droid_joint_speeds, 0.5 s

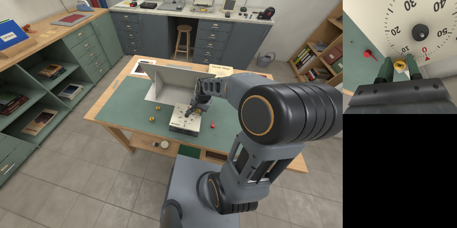R joints -20 13 118 0 50 -142, 421 131 97, 0 0 -100, 31 95 0, 34. Torso joints 474. Camera 9 184 630, 55 14 -83, 25 -97 0

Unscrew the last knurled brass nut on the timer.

[0.00, 0.00, 0.00, 0.00, 0.00, 1.01, 0.63, 0.000]
